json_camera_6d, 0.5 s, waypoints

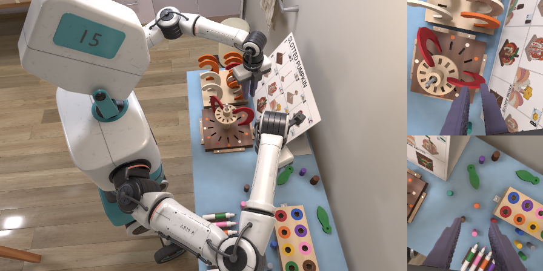R 210 87 897, 18 43 89, 42 78 -46, 47. L 176 -160 1124, 6 49 87, 90 -40 16, 19. Base. Camera 1138, -6 -49 -87
{"right": {"position": [0.210, 0.087, 0.897], "rotation": [0.887, -0.459, 0.043, 0.425, 0.778, -0.463], "gripper": 0.047}, "left": {"position": [0.176, -0.160, 1.124], "rotation": [-0.428, -0.774, 0.467, 0.902, -0.401, 0.162], "gripper": 0.019}, "base": [0.000, 0.000, 0.000]}

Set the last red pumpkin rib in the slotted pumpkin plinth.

{"right": {"position": [0.209, 0.087, 0.897], "rotation": [0.888, -0.458, 0.044, 0.425, 0.778, -0.463], "gripper": 0.047}, "left": {"position": [0.176, -0.159, 1.123], "rotation": [-0.427, -0.774, 0.467, 0.902, -0.400, 0.161], "gripper": 0.019}, "base": [0.067, 0.000, -0.017]}
